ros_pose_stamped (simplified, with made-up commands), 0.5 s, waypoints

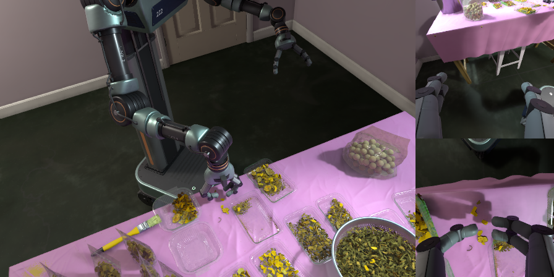R 487 -394 762, 0 0 -100, 65 76 0, 21, tips 0 -19 129, 12 18 131, -12 18 130. L 477 315 793, 53 -60 -60, -80 -58 -13, 126, tips 0 75 145, 12 -74 147, -12 -74 147. Camera 805 -894 1613, -40 58 -71, 87 47 -10
right_pose: {position: {x: 0.4872, y: -0.3944, z: 0.7616}, orientation: {x: 0.347, y: 0.938, z: 0.000, w: 0.001}}
right_gripper: {position: 0.0205}
right_thumb: {thumb_x: 0.0000, thumb_y: -0.0194, thumb_z: 0.1291}
right_index: {index_x: 0.0115, index_y: 0.0185, index_z: 0.1306}
right_middle: {middle_x: -0.0115, middle_y: 0.0179, middle_z: 0.1304}
left_pose: {position: {x: 0.4766, y: 0.3146, z: 0.7930}, orientation: {x: 0.783, y: -0.432, z: 0.420, w: 0.151}}
left_gripper: {position: 0.1261}
left_thumb: {thumb_x: 0.0000, thumb_y: 0.0752, thumb_z: 0.1454}
left_index: {index_x: 0.0115, index_y: -0.0741, index_z: 0.1465}
left_middle: {middle_x: -0.0115, middle_y: -0.0741, middle_z: 0.1465}

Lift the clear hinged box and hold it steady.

right_pose: {position: {x: 0.4860, y: -0.3927, z: 0.7392}, orientation: {x: 0.364, y: 0.931, z: 0.000, w: 0.000}}
right_gripper: {position: 0.0210}
right_index: {index_x: 0.0115, index_y: 0.0180, index_z: 0.1307}
right_middle: {middle_x: -0.0115, middle_y: 0.0182, middle_z: 0.1304}
left_pose: {position: {x: 0.4766, y: 0.3146, z: 0.7930}, orientation: {x: 0.783, y: -0.433, z: 0.420, w: 0.151}}
